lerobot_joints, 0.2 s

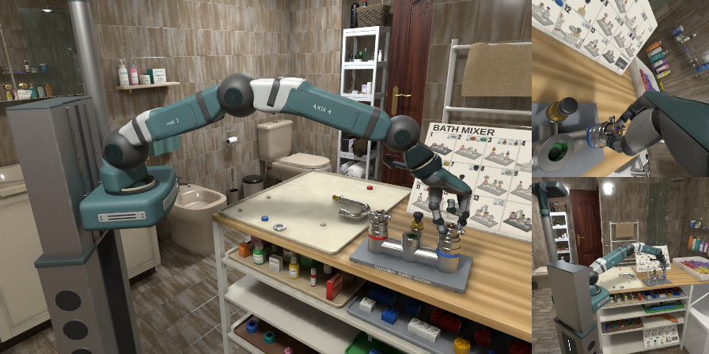R joints 19 61 48 31 -23, 800 -250 997, 0 -24 -97, 100 -2 0, 11, tips 15 29 125, 15 65 125, 6 45 63. Torso joints 671. Base. Camera 358 -923 1359, 6 95 -31, 100 -8 -4
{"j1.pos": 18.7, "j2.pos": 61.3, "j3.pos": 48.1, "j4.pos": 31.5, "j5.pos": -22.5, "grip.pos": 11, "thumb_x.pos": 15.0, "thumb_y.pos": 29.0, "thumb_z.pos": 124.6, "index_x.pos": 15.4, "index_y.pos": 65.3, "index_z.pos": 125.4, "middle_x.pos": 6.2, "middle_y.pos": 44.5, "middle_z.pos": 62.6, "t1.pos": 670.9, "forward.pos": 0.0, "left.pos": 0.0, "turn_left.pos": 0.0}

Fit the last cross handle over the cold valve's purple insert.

{"j1.pos": 18.7, "j2.pos": 61.3, "j3.pos": 48.1, "j4.pos": 31.4, "j5.pos": -22.6, "grip.pos": 0, "thumb_x.pos": 16.3, "thumb_y.pos": 37.4, "thumb_z.pos": 122.7, "index_x.pos": 16.5, "index_y.pos": 56.9, "index_z.pos": 123.4, "middle_x.pos": 6.2, "middle_y.pos": 44.6, "middle_z.pos": 62.5, "t1.pos": 670.9, "forward.pos": 0.0, "left.pos": 0.0, "turn_left.pos": 0.0}
